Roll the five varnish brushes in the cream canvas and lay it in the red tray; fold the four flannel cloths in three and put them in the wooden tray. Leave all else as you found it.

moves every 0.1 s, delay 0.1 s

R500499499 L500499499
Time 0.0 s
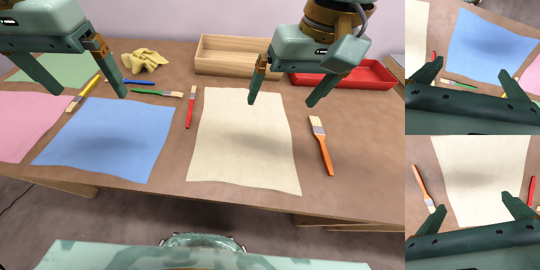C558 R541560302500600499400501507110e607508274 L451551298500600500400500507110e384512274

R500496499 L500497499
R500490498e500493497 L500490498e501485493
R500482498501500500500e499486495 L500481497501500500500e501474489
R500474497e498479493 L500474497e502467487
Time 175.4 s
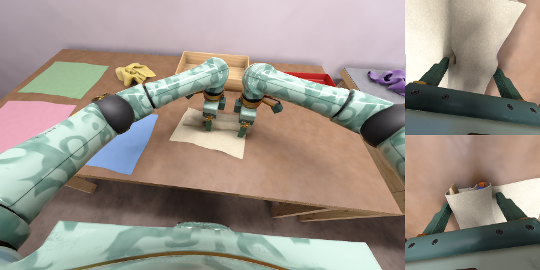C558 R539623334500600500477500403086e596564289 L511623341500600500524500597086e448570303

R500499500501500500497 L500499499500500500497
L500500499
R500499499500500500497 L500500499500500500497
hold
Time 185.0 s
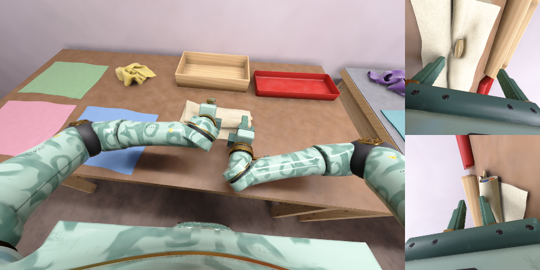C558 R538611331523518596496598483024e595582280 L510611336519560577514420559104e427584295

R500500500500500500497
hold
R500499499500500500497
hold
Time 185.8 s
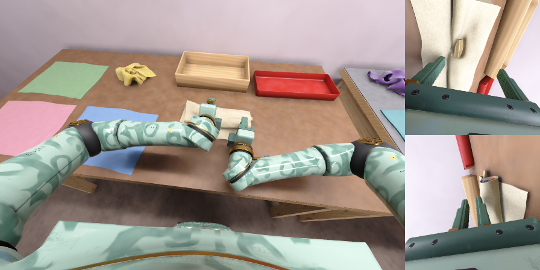C558 R538611331523518596496598483012e595582280 L510611336519560577514420559104e427584295

R500499500500500500497
hold
R500499499501500500497
hold
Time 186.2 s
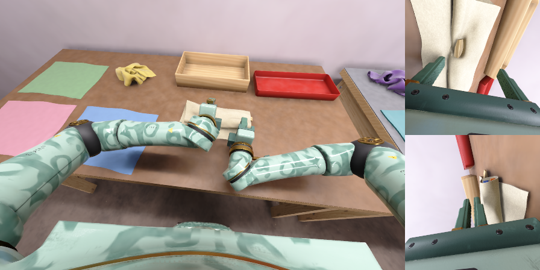C558 R538611331523517596496598483000e595582280 L510611336519560577514420559104e427584295

R499500499500500500500 L499499499499500500500
L493494498496500501500
R500500500 L486489496492500502500
L483488495487500503500
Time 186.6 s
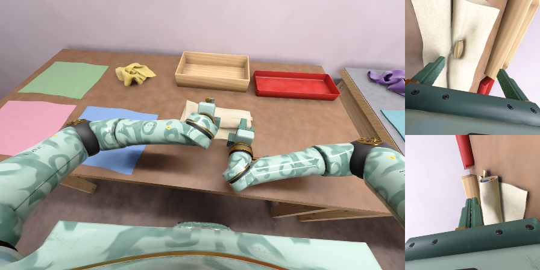C558 R538611331523517596496598483000e595582280 L507608336518565574515424563104e425583295

R501499500499500500500 L483490494483500504491
R503496501493500502500 L485493494481499504500
R505492501486500504500 L486495494481498503492e497484508
R505491500482500504500 L488497494482494500500
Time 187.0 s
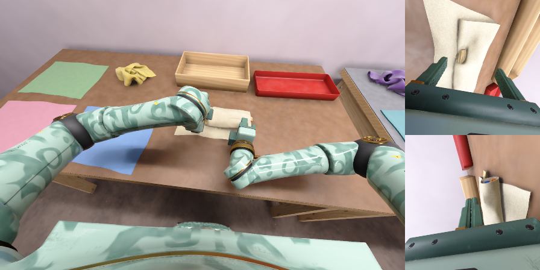C558 R539609331523527594493596474000e598580281 L501605333514582555518443580087e422578298

R503494499481500504500e510484504 L490497494484490498493
R502496499480500505500e508484504 L492498494485488497500
R502496498481500505507e508485503 L492499496486487497493
R502497497481500505500e506486503 L492500495486486497500
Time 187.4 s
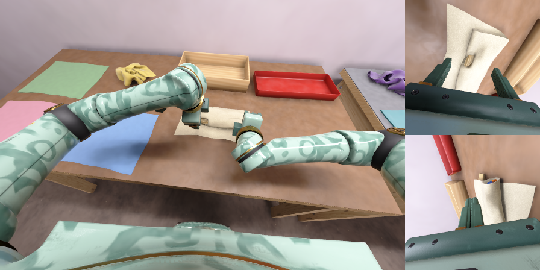C558 R540607331520553582487585448004e602573282 L497605331509592538503462592073e422573300

R501498496481500504504 L492500495487485498494
R500498496481500504500 L493499496488485498500
R500499496481501505504 L494499496489485498494
R499499495481501505500 L494501495489484499500
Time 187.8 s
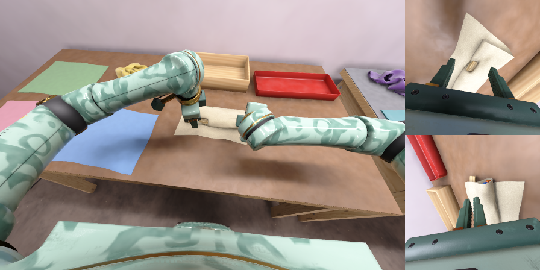C558 R540607329516575565482567427010e603568283 L494605329506597522481479596061e421569302

R499499494481501505500 L493501496490484499494
R499500494483504507500 L494501496491483500500
R499500494484508508504 L494501496491483500493
R498500494486510508500 L495501496491483500500
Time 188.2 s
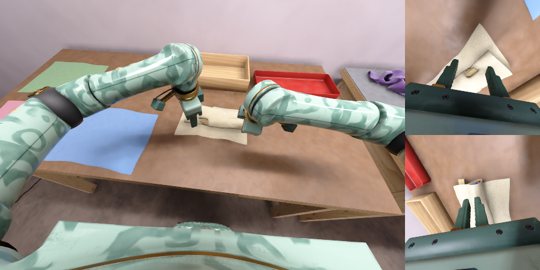C558 R540607327511590543472544415014e604563285 L491605328502600509458492590048e421564303

R498500495487511508503 L495501497493482500494
R498500495487513508500 L495502497494482501500
R498500494487514507500 L495503497496482501493
R498500494488514507500 L495503498498481500500
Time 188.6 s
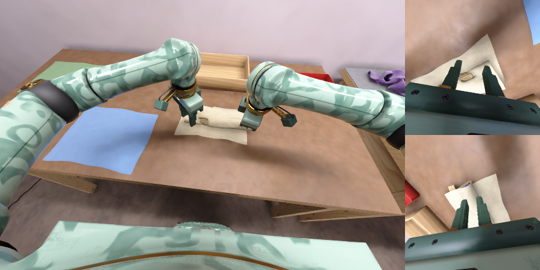C558 R539607325506597524453524415017e603560286 L489606327500600501436499577035e420561304

R498501494489514506505 L496503499500481500495e496500498
R498501495490515505500 L496504499500481500500e497501498
R497501495490516504500 L496505498500481500500e496501499
R497501495491517503500 L496505499500481500500
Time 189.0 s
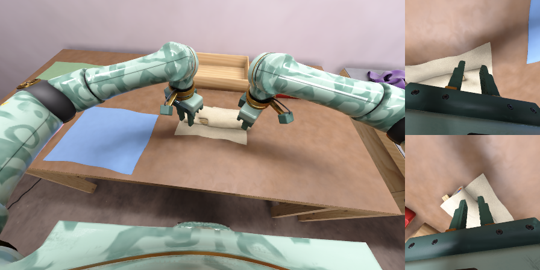C558 R538607323502600510437509423022e603559287 L488608327500600500419500559030e419561304

R497501496492517503505 L497505500500481500500
R497501496496518502500 L497506500500480500500
R498503496499519501503 L498508499500480500500
R497503497500519500500 L498509499501481500500
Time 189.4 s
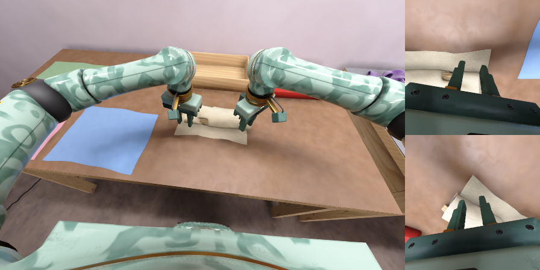C558 R537608321500600500419500442030e601557288 L486611327500600500406500533030e417561303

R497503498500519500500 L499511500501482500500
R497503498500520500500 L500515501500487500500
R497504497500520500500 L501517501500492500500
R496504498500519500500 L501511500
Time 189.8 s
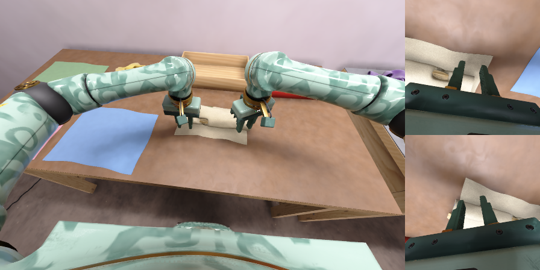C558 R535610320500600500404500470030e601555289 L486617327500600500401500510030e417563302

R496505498501519500500 L500504500
R496506498501519500500
R495507497500519500500
R495508498500519500500
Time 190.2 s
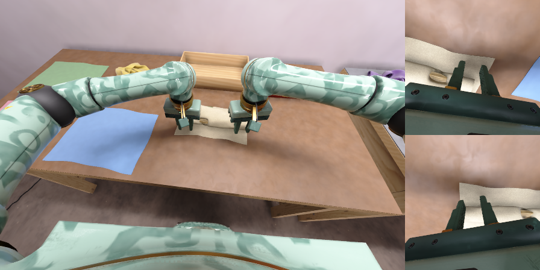C558 R533612319500600500400500498030e600555290 L486618327500600500400500510030e417564302

R494510498500519500500
R494513498500515501500
R493514499501511501500
R496509499
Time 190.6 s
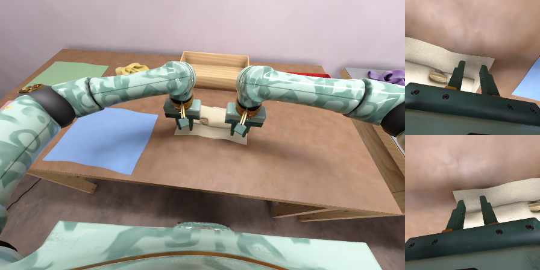C558 R531617319500600500402500519030e598556291 L486618327500600500400500510030e418564302

R498503499500502500500
hold
hold
R500504499 L499504498
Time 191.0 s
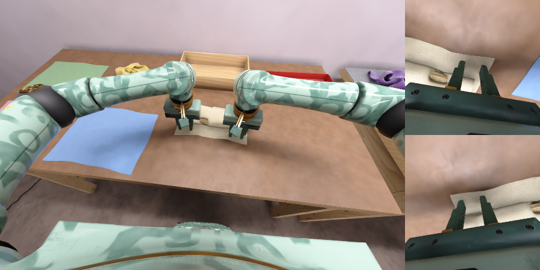C558 R530619319500600500402500522030e597557291 L486618327500600500400500510030e417564302

R501508497e500509497 L498509497
R501510497 L498511496
R501510497 L498511496e499511495
R500510498 L499510498
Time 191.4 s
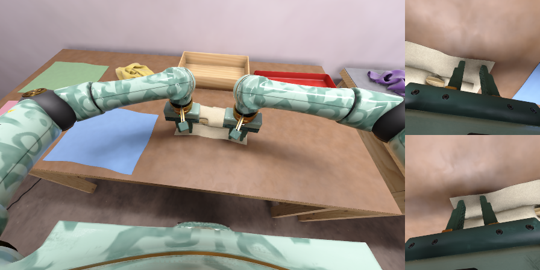C558 R531622318500600500402500522030e597560290 L486622326500600500401500510030e417566302

R500508499 L499508499
R500505499 L500504500
hold
hold
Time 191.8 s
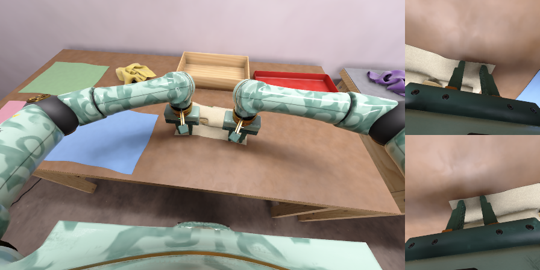C558 R531625318500600500402500522030e597562290 L485624327500600501400500510030e417569301

R500502499500500499494 L500503499500500500494
hold
R499502500
hold
